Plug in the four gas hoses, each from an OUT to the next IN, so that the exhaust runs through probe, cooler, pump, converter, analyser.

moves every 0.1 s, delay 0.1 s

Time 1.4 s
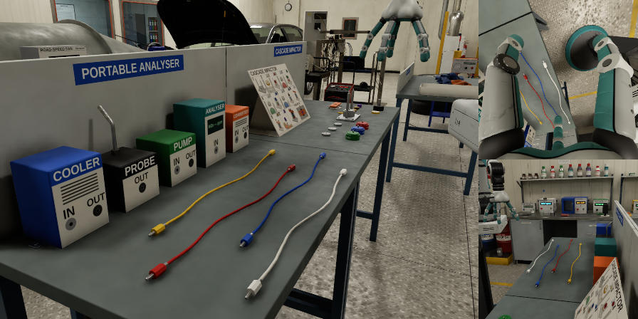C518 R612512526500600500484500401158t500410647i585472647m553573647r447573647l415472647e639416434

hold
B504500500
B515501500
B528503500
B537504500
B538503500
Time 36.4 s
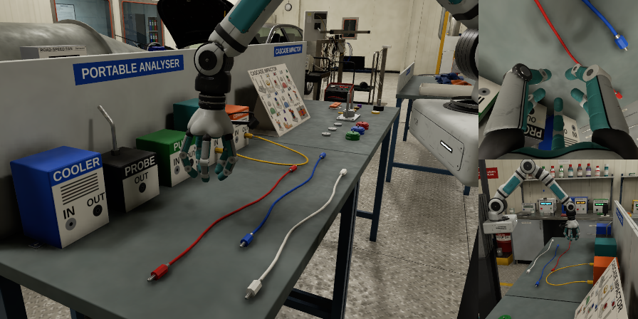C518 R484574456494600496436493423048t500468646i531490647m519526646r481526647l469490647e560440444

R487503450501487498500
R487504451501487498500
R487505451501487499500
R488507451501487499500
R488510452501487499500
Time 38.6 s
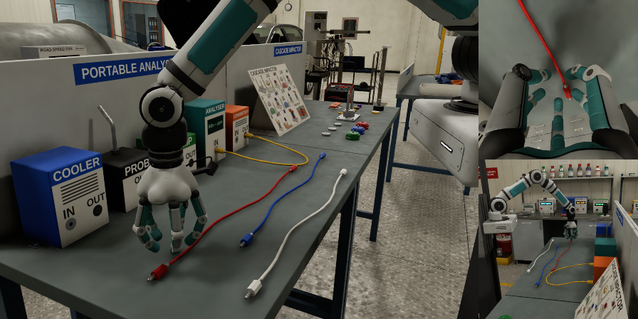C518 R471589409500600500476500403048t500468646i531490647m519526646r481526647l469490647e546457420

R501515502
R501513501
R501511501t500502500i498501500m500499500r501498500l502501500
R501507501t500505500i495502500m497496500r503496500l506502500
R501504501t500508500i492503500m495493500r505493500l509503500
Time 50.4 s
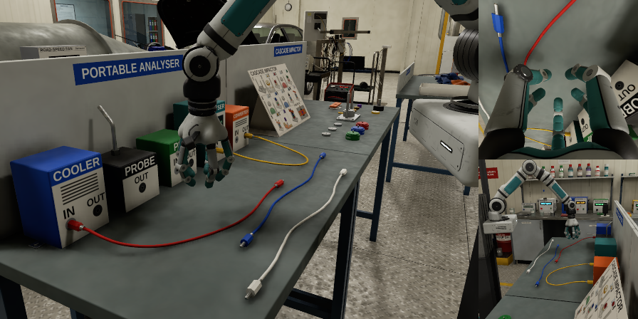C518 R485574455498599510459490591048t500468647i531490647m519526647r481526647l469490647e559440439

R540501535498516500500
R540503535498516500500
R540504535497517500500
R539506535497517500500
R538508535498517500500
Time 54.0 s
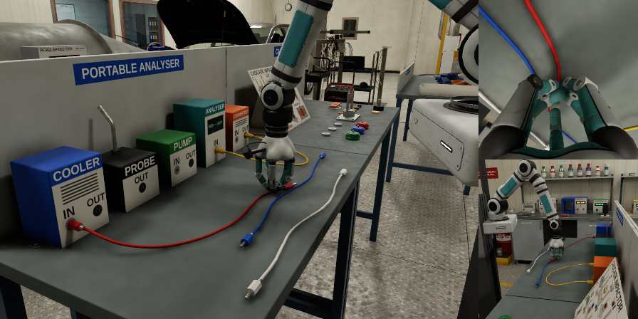C518 R527598492500600500527500596001t500490644i509500643m501507642r492500640l503499629e565444466

Rt500504498i493500497m501494498r506503500l481496514
Rt500502499i495499498m502496499r505504501l480495514
Rt500501500i497499499m503497500r504505502l479495514
Rt500501500i498499499m504497501r504506502l479495514
R501501499t500501500m503497500l480495513
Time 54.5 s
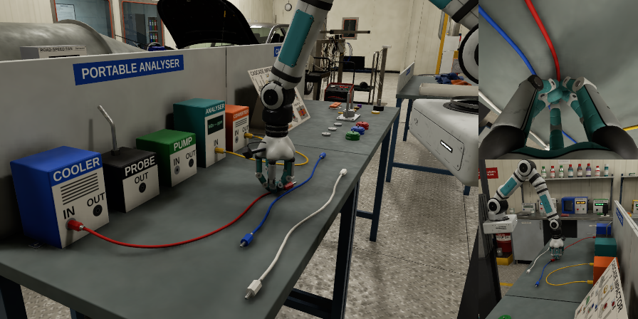C518 R527597492500600500527500596004t500489645i510499645m502509644r490502643l499498632e565444466

Rm502497500
Rt500498500i504498501m505504502r500507502l492500509
Ri505498502r499508503l497501506
Ri505498502r499510503
Ri504498502r498510504
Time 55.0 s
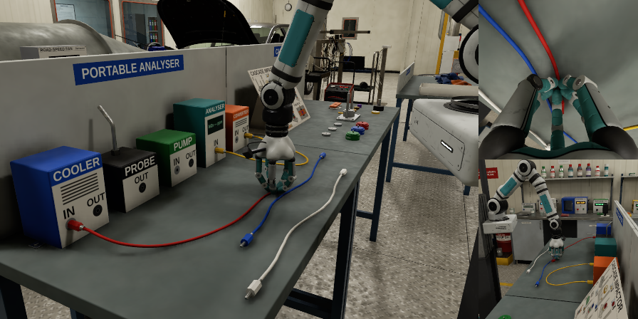C518 R527597491500600500527500596010t500486647i512496646m507511646r492507644l484494646e565444466

Ri503498501r498511504
Ri501500500r497510505
Ri499501499r496510505
Rr496510506
R501495500r495510506
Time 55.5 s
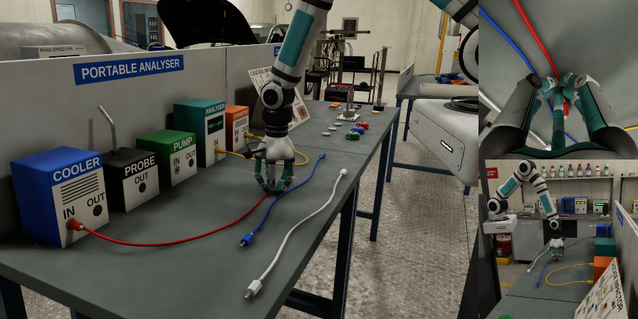C518 R527597491500600500527500596013t500485647i516495647m509513647r493511644l485495647e565444466

R500485499
R496477496500496500500t500504500i497501500m498497500r500499501l504501500
R491472493500489500500t500505500i496501501m497495500r505490498l505502500
R487474490500484500500t500505500i496501500r505489497l505502500
R484479489500483500500t500505500i495502500m497495500r505491498l506502500
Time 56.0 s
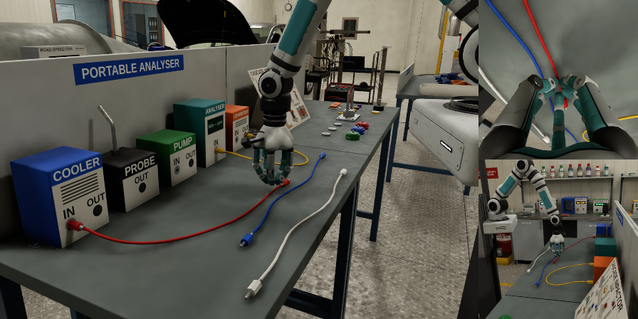C518 R524589490500600500519500598013t500488647i513496647m508511647r491515649l487496647e569439462

R482484488500482500500t500506500i494502500m496494501r505492501l506502500
R481487488500482500500t500507499i493502499m495494501r505492500l508502501
R480491486500482500500t500505498i491503500m495494500l508502500
R479493486500482500500t500508496i490503495m492490496r508488494l512503495
R478495485500482500500l512503495
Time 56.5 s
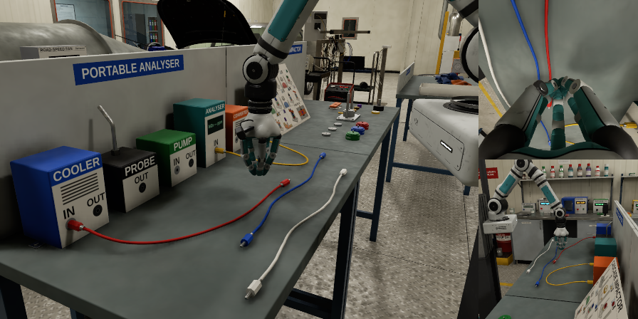C518 R514580483500600501486499599005t500490649i511497650m506508651r493509652l490497651e569436455

R477496485500481500500i491503493
R477497485500481500500m494491495l510504495
R477498486500482501500i491503494
R477500486500482501500t500507496i492503495
R477501486500482500500
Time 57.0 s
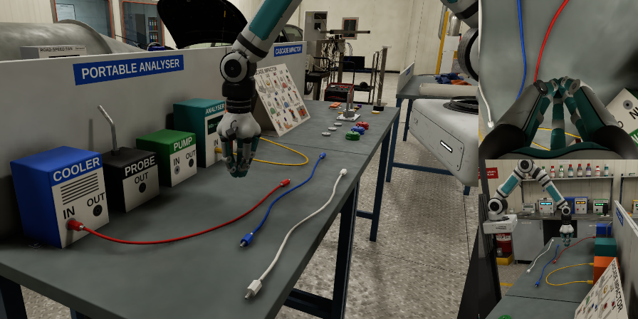C518 R501579475500600501452499588003t500491649i511496649m505507651r494508652l491497651e564439451

R478502486500482500500m495491495r508489494l509504495
R478502486500482501500
R478502487500482501500r509489494
R478503488500482500500t500506496i492504495
R479504490500482500500l508504495
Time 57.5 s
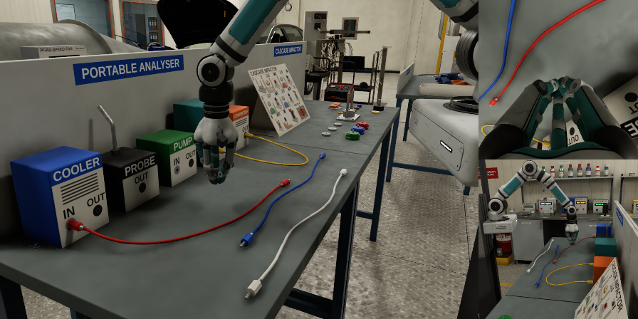C518 R488580467499600501425499566002t500491648i511496649m506506651r494508652l491497651e557444447

R480504491500482501500i493504495
R481504492500482500500m495492495r509490494
R482504493500482500500t500506496r508491494l507504495
R483505495500482501500i493504495m495492495
R484506497500482501500i493504495
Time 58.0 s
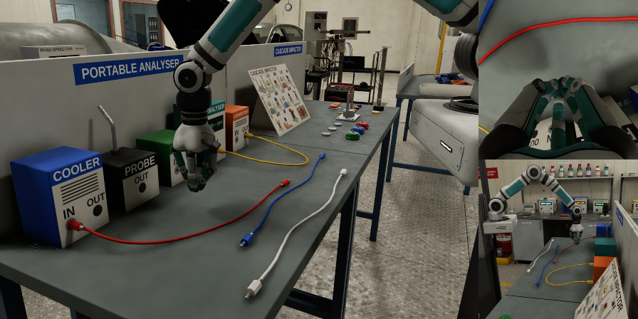C518 R476583462499600501407499536002t500491648i512496649m507506651r496507651l490497650e550451445

R484506499500482500500m495492496r506492496l507504496
R485506501500482500500i493505496r505492496l507504496
R486506502500485501500t500505497m495493495
R486506504499492501500i494505496r504492496l506504496
R488506505
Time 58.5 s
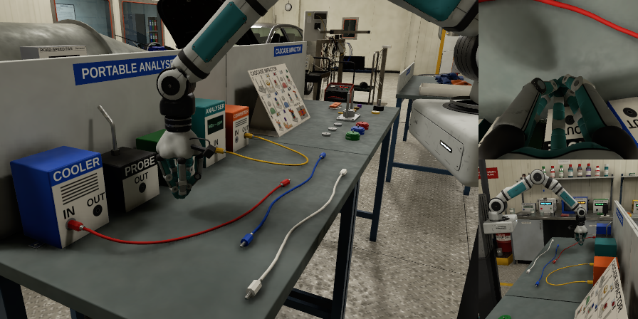C518 R467587461499600501400499504001t500491647i513495648m509505651r497506650l489497650e545458445

R492505505500500500500r504492496
R496502503i495505496r503492496l506504496
hold
Rm494492496
Ri495505496l506504496
